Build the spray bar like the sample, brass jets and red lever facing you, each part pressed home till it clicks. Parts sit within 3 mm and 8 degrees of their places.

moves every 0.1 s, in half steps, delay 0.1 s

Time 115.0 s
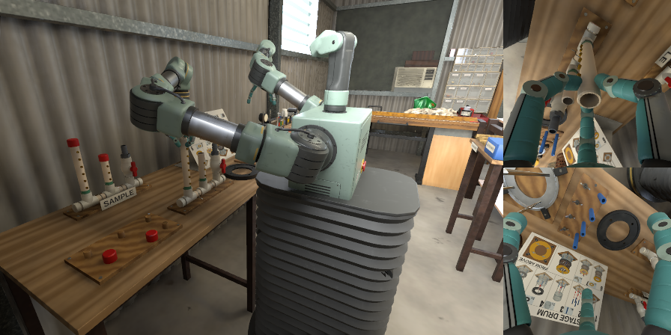C520 R518532585500600500452500412142t500418647i571541647m429541647e513498520 L443557468498600502413499451017t500518644i512492643m485491644e446517400

hold
L499524498
L499510498
L499500498
L500494500
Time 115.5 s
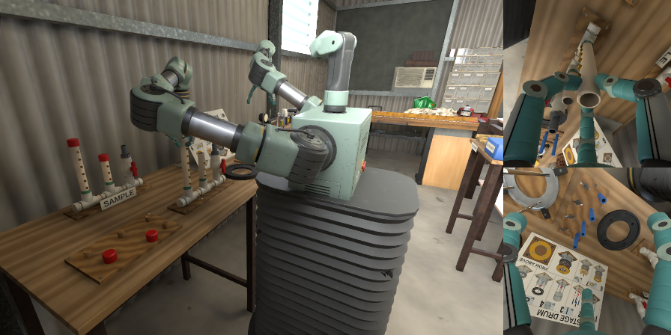C520 R518532585500600500452500412142t500418647i571541647m429541647e513498520 L443557468499600501413499451018t500518644i512492643m485491644e446517400

L502492499
hold
hold
hold
L502496499t500480490i476514483m526515483
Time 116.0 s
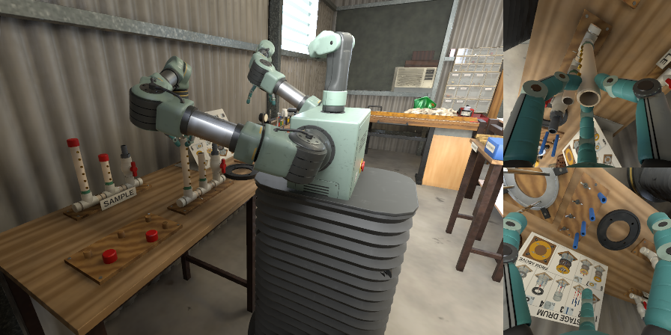C520 R518532585500600500452500412142t500418647i571541647m429541647e513498520 L443556468500600500413500451018t500518644i513492644m485491644e446516400

Lt500499500i499500500m501500500
L502498499t500501500i501499500m499499500
Lt500502500i502499500m498499500
L502498499t500503499i502499499m498499499
L502490499t500508500i509495500m492495500
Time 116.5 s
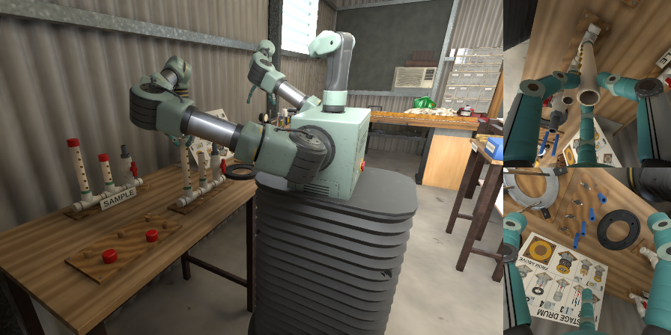C520 R518532585500600500452500412142t500418647i571541647m429541647e513498520 L443556468499600500413500451025t500522645i516491644m482490645e447516400

L502468499t500513501i514492501m489494501
L501444496t500509502i512493502
L495428483i507496502m494497501
L490430463
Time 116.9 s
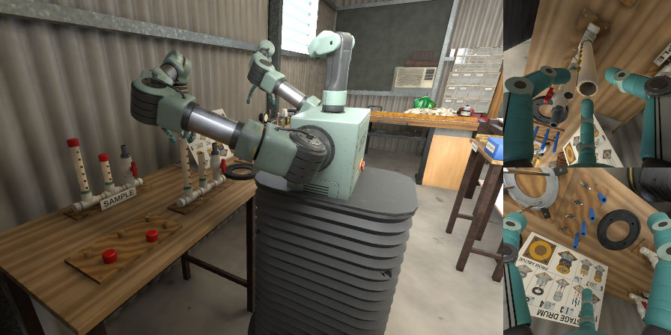C520 R518532585500600500452500412142t500418647i571541647m429541647e513498520 L442549468499600500413499451049t500533646i528483646m472484646e448511400

L475460428
L459494395
L449530371
L447550363
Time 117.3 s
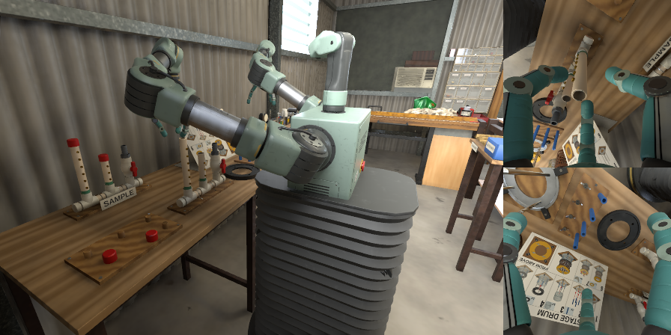C520 R518532585500600500452500412142t500418647i571541647m429541647e513498520 L436546453499600500413499451051t500533646i529483646m471484646e449509387

L449564365
L450572368
L451576370
L451578372
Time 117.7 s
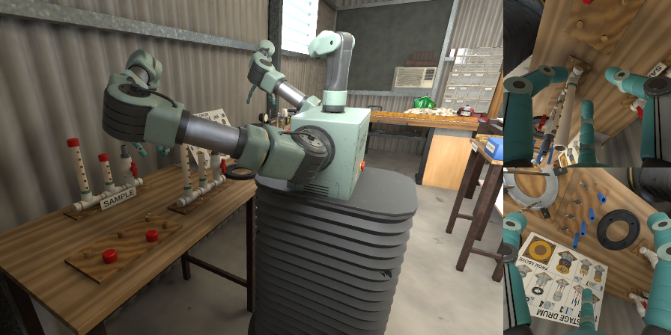C520 R518532585500600500452500412142t500418647i571541647m429541647e513498520 L427558430499600501413500451051t500533646i529483646m471484646e449518366

L452580374
L452582376
L453588380499500498500
L456592383
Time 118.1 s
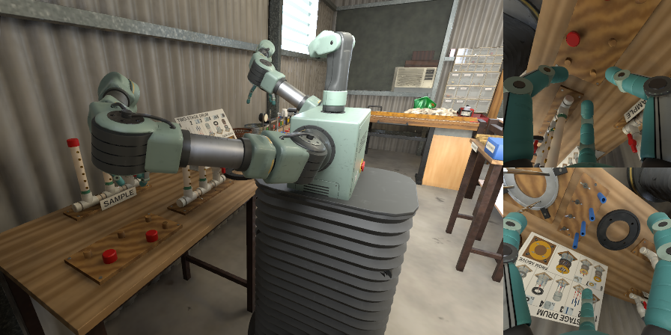C520 R518532585500600500452500412142t500418647i571541647m429541647e513498520 L420570412500600501413500451051t500533646i529483646m471484646e452525353

L458600389
L462602396
L469604415
L477598438
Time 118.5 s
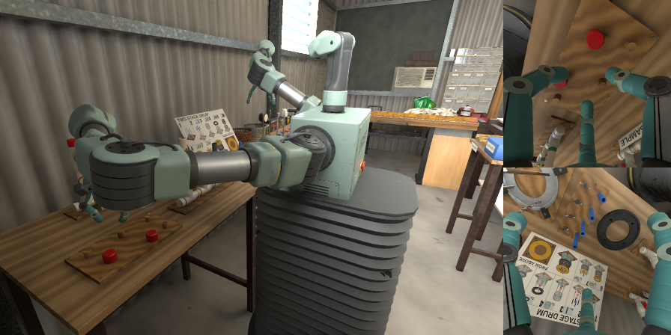C520 R518532585500600500452500412142t500418647i571541647m429541647e513498520 L411590391501600500413501451051t500533646i529483646m471484646e458536338

L488580464
L496560485
L501532496
hold
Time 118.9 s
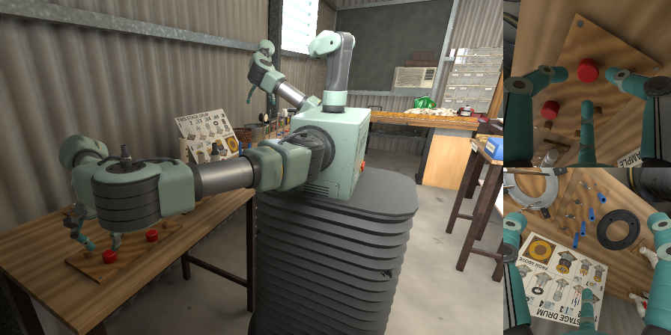C520 R518532585500600500452500412142t500418647i571541647m429541647e513498520 L410602386501600500413501451051t500533646i529483646m471484646e460542336

L502500501
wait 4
L503494503
hold
hold
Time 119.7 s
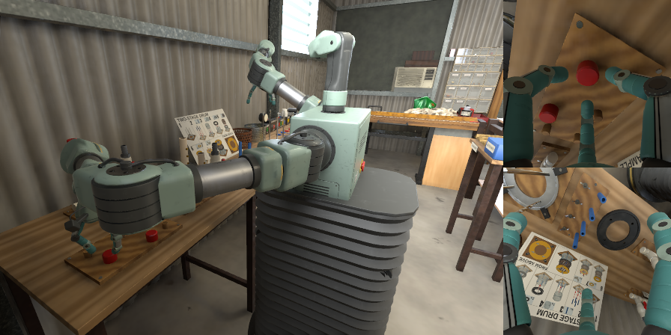C520 R518532585500600500452500412142t500418647i571541647m429541647e513498520 L409603386500600500413501451051t500533646i529483646m471484646e460542336

hold
hold
L502516499t500499500i498502500m502501500
L502536499499500502500t500492498i490506497m509505497
L502548499t500498500i498502500m502501500
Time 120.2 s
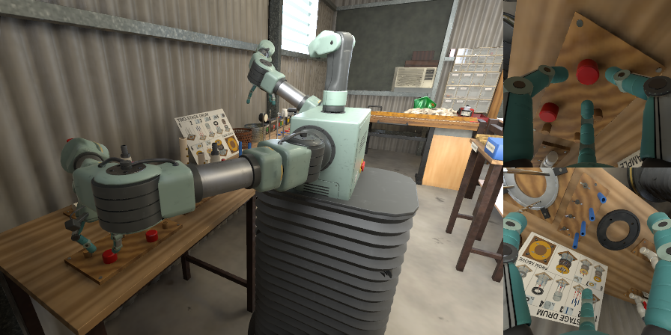C520 R518532585500600500452500412142t500418647i571541647m429541647e513498520 L409604387500600500413500451049t500533646i528484646m472484646e459543336

L502544499t500492498i491505497m509505498
L502526499t500500501i500500501m499499502
Lt500491501i494504501m507504501
Lt500497499i495503499m505503499
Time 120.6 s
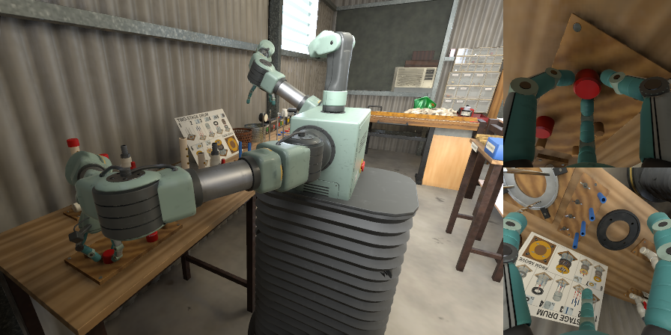C520 R518532585500600500452500412142t500418647i571541647m429541647e513498520 L409611386500600500413499451036t500527646i522488645m478487646e459545337

Lt500499501i500500501m501500501
Lt500498499i497501499m503501499
Lt500489497i489506495m512506495
Lt500482493i479512489m521512489
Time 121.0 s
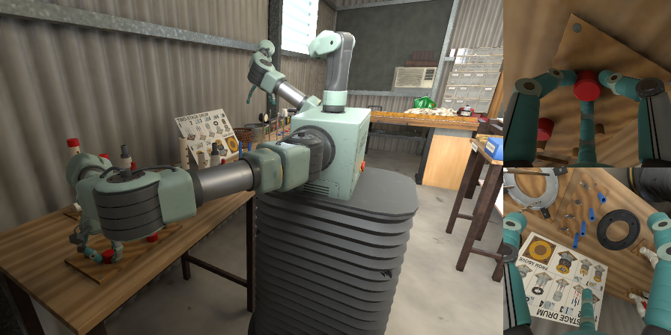C520 R518532585500600500452500412142t500418647i571541647m429541647e513498520 L409611386499600500413499451030t500523646i520489646m480488646e459545336

L502492501t500481492i477513487m523513487
L503468503
L506438507m522513487
L511396518
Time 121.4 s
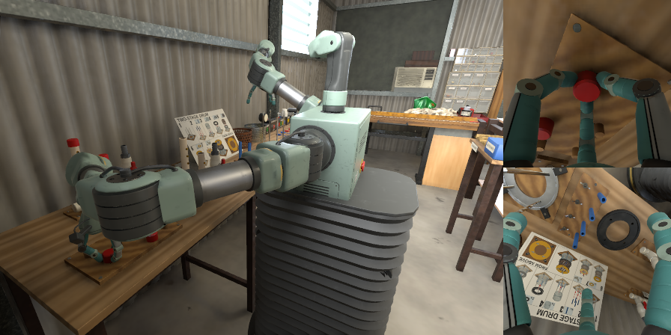C520 R518532585500600500452500412142t500418647i571541647m429541647e513498520 L409610386500600500413499451026t500521646i518489645m482489646e459545336

L517368531
L524354551
L533354570
L540364589
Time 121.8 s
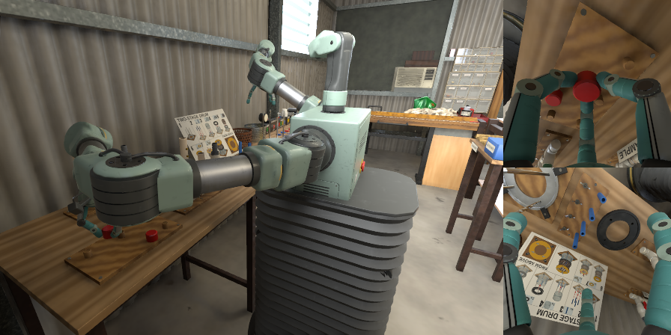C520 R518532585500600500452500412142t500418647i571541647m429541647e513498520 L412588392499600500413499451026t500521646i518489645m482489646e458535340

L546374602
L551386613
L555394620
L557402628
